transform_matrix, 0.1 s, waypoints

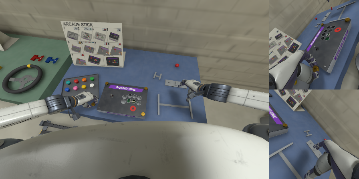R 380 -336 163, 0 1 -100, 99 14 0, 95, tips 15 -9 124, 23 101 126, 6 102 126, -10 40 66, -21 39 60. L 346 259 117, 0 0 -100, -75 67 0, 18, tips 15 -30 124, 23 -63 125, 6 -63 125, -10 -42 56, -22 -42 51. Base. Head -3 62. Camera 114 -3 729, 47 -2 -88, -5 -100 0
right matrix: -0.139 0.990 -0.003 0.380 0.990 0.139 0.005 -0.336 0.005 -0.002 -1.000 0.163; gripper: 0.095; thumb: 0.015 -0.009 0.124; index: 0.023 0.101 0.126; middle: 0.006 0.102 0.126; ring: -0.010 0.040 0.066; little: -0.021 0.039 0.060
left matrix: -0.666 -0.746 -0.004 0.346 -0.746 0.666 0.002 0.259 0.001 0.004 -1.000 0.117; gripper: 0.018; thumb: 0.015 -0.030 0.124; index: 0.023 -0.063 0.125; middle: 0.006 -0.063 0.125; ring: -0.010 -0.042 0.056; little: -0.022 -0.042 0.051
base: 0.000 0.000 0.000
head: -0.050 1.080

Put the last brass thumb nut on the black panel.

right matrix: -0.133 0.991 -0.002 0.380 0.991 0.133 0.000 -0.335 0.000 -0.002 -1.000 0.164; gripper: 0.094; thumb: 0.015 -0.008 0.125; index: 0.023 0.102 0.126; middle: 0.006 0.101 0.126; little: -0.021 0.039 0.059
left matrix: -0.667 -0.745 -0.002 0.336 -0.745 0.667 -0.001 0.235 0.002 0.001 -1.000 0.108; gripper: 0.004; thumb: 0.016 -0.041 0.121; index: 0.022 -0.058 0.123; middle: 0.006 -0.058 0.123; ring: -0.010 -0.041 0.057; little: -0.021 -0.041 0.052
head: -0.056 1.079
